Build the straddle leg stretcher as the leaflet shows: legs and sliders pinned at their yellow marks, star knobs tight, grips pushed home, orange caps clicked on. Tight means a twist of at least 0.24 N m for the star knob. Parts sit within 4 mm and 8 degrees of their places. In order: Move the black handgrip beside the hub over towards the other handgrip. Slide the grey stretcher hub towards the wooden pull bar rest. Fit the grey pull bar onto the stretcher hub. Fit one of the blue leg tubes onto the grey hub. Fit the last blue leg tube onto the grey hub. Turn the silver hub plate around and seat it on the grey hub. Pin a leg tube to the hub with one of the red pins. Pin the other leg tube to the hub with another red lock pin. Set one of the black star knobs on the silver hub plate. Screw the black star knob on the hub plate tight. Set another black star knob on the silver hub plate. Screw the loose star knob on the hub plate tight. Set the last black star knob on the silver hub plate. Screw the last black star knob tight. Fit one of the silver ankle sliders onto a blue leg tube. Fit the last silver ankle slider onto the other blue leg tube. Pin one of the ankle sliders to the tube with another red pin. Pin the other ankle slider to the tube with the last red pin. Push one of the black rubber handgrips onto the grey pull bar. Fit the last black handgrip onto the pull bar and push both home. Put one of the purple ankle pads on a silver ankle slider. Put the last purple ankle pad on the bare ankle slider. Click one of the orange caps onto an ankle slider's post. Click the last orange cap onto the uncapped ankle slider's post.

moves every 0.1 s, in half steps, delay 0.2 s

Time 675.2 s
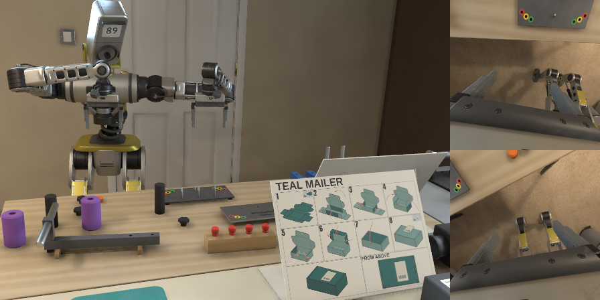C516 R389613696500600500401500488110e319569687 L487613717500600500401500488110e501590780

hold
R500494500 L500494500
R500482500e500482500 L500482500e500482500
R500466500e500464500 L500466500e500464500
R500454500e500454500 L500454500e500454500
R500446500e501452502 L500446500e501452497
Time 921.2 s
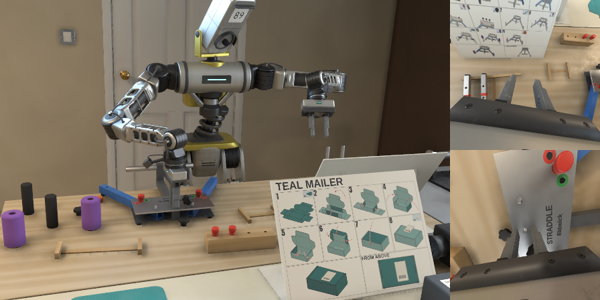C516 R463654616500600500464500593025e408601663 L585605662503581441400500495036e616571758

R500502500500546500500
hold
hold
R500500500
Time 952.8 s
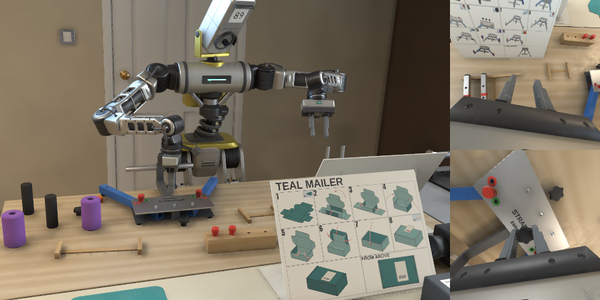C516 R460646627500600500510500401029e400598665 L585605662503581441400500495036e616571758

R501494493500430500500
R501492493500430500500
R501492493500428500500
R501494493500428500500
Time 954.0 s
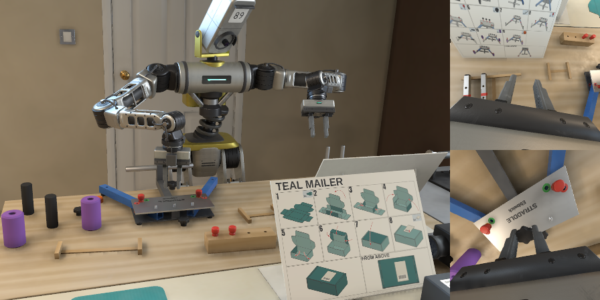C516 R461641621500600500599500514029e401591661 L585605662503581441400500495036e616571758

R501522497500456500500
R500526500500476500500
R500522500
R500512500500498500500
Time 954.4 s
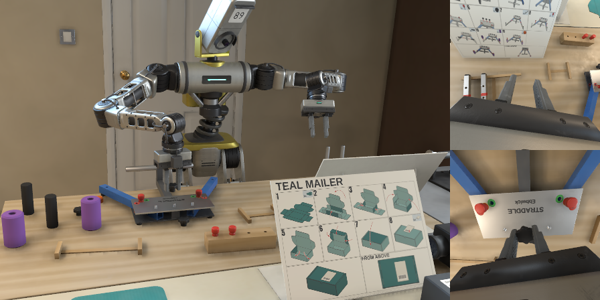C516 R461644620500600500588500548029e402591661 L585605662503581441400500495036e616571758

R500504500
hold
hold
hold
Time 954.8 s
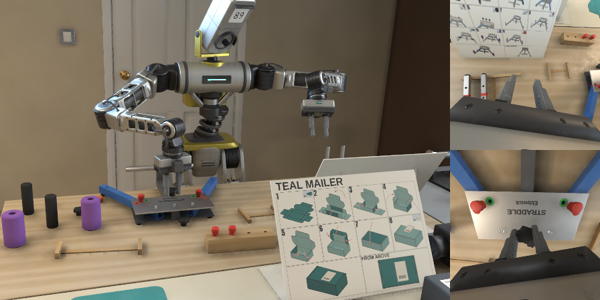C516 R461647620500600500586500552029e402592661 L585605662503581441400500495036e616571758

R503502492499500498500
R506506484
R509510481497500499500
R510514478497500499500
R508516483
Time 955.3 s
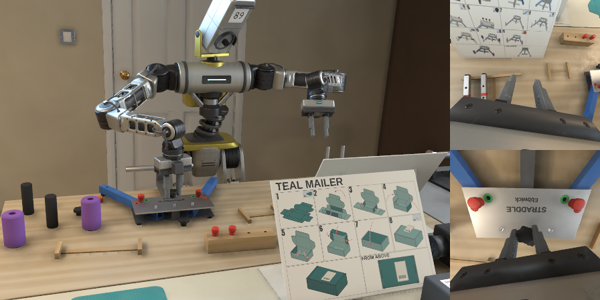C516 R462648618501600499586500552029e404593661 L585605662503581441400500495036e616571758

R503516492
R502514499
R500512500
R500512500
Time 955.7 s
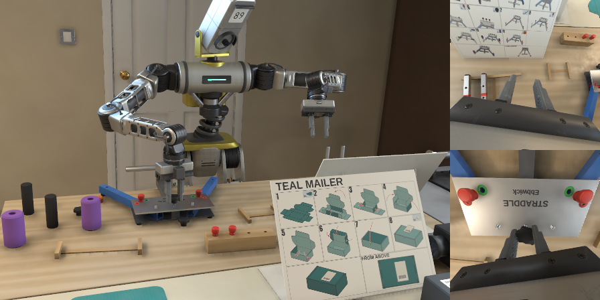C516 R463651615501600499586500552029e406594660 L585605662503581441400501495036e616571758

R500512500
hold
hold
hold
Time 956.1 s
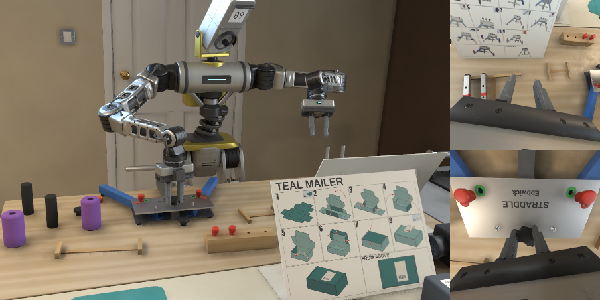C516 R463652616501600499586500552029e406594660 L585605663503581441400500495036e616571758

hold
R501502497497548499500
R500502496497598499500
R498502496497618499500
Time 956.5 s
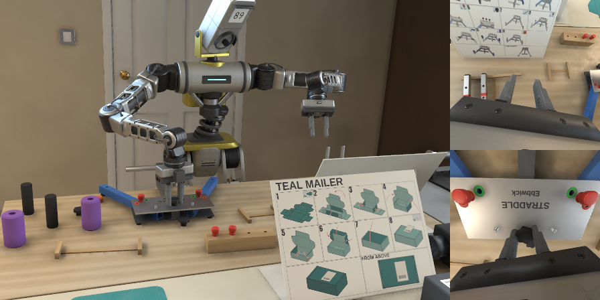C516 R463653616501600499592500540029e406595661 L585605663503581441400500495036e616571758

R498502496497620499500
R498502496497620499500e503510503
R499502498498620501500
R499502498498620501500
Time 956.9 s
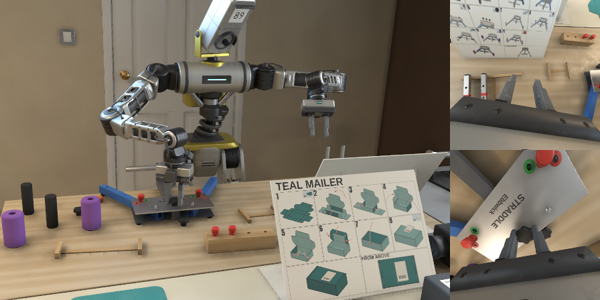C516 R463653616500600499590500455029e407598661 L585605663503581441400500495036e616571758

R497502499498620501500
R497502499498620501500
R497502499498620501500
R498502501498620501500
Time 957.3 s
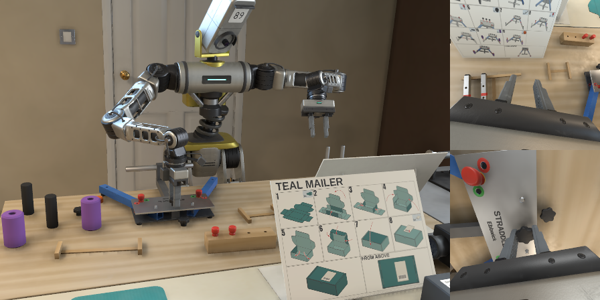C516 R463653616499600499522500403029e409601662 L585605662503581441400500495036e616571758

R500502500500620500500
R500502500500618500500e509514505
R500502500500618500500
R500502500500620500500
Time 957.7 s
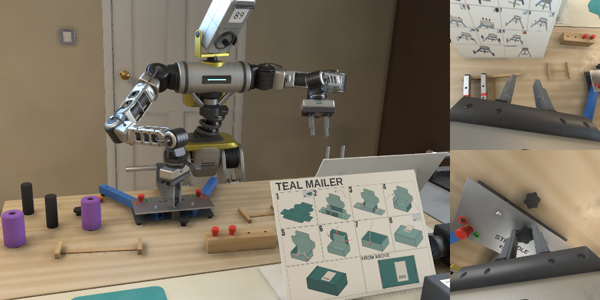C516 R463653616499600501448500415029e410604664 L585605662503581441400500495036e616571758

R500502500500620500500
R500500500500618500500
R502500499500618500500
R502500499500618500500
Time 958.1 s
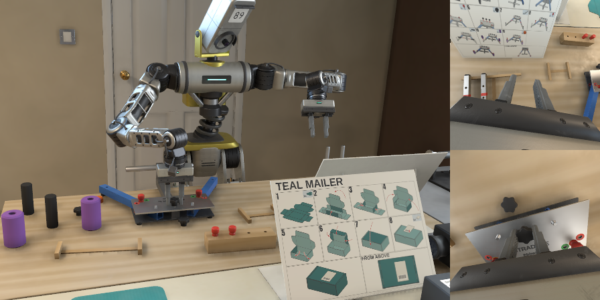C516 R463653616500600502400500497029e413609666 L585605662503581441400500495036e616571758

R502500499500618500500e513518509
R502500499500618500500
R502500499500618500500
R502500499500618500500
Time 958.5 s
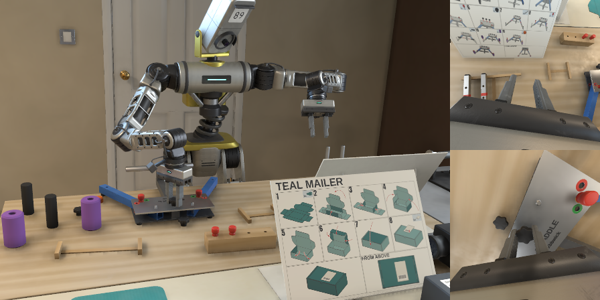C516 R463653616501600501434500575029e416614668 L585605662503581441400501495036e616571758

R501500497499610498500
R501500497499570498500
hold
hold
